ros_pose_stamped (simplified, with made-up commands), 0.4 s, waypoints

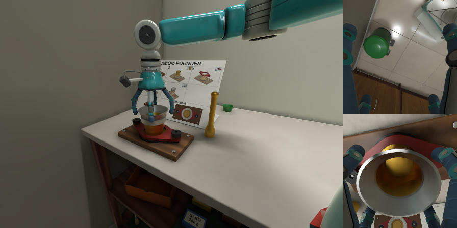R 493 -270 107, -1 0 -100, 79 -61 -1, 108, tips 0 -63 123, 58 0 124, 0 58 124, -59 0 124. L 352 319 319, 0 0 -100, 0 -100 0, 126, tips 0 73 123, 73 0 123, 0 -73 123, -73 0 123. Base. Head -40 23. Camera 148 -59 263, 71 -59 -39, -64 -77 0
right_pose: {position: {x: 0.4929, y: -0.2696, z: 0.1074}, orientation: {x: -0.898, y: -0.440, z: 0.003, w: 0.004}}
right_gripper: {position: 0.1076}
right_thumb: {thumb_x: 0.0000, thumb_y: -0.0629, thumb_z: 0.1230}
right_index: {index_x: 0.0585, index_y: 0.0000, index_z: 0.1236}
right_middle: {middle_x: 0.0000, middle_y: 0.0581, middle_z: 0.1237}
right_ring: {ring_x: -0.0590, ring_y: 0.0000, ring_z: 0.1238}
left_pose: {position: {x: 0.3525, y: 0.3192, z: 0.3195}, orientation: {x: -1.000, y: 0.000, z: -0.001, w: 0.002}}
left_gripper: {position: 0.1261}
left_thumb: {thumb_x: 0.0000, thumb_y: 0.0727, thumb_z: 0.1231}
left_index: {index_x: 0.0728, index_y: 0.0000, index_z: 0.1231}
left_middle: {middle_x: 0.0000, middle_y: -0.0728, middle_z: 0.1231}
left_ring: {ring_x: -0.0728, ring_y: 0.0000, ring_z: 0.1231}
base: {forward: 0.0000, left: 0.0000, turn_left: 0.000}
head: {pan: -0.696, tilt: 0.396}

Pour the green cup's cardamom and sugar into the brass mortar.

right_pose: {position: {x: 0.4924, y: -0.2693, z: 0.1323}, orientation: {x: -0.898, y: -0.440, z: 0.003, w: 0.004}}
right_gripper: {position: 0.1190}
right_thumb: {thumb_x: 0.0000, thumb_y: -0.0665, thumb_z: 0.1229}
right_index: {index_x: 0.0664, index_y: 0.0000, index_z: 0.1234}
right_middle: {middle_x: 0.0000, middle_y: 0.0665, middle_z: 0.1233}
right_ring: {ring_x: -0.0664, ring_y: 0.0000, ring_z: 0.1236}
left_pose: {position: {x: 0.3523, y: 0.3192, z: 0.3195}, orientation: {x: -1.000, y: 0.000, z: -0.002, w: 0.002}}
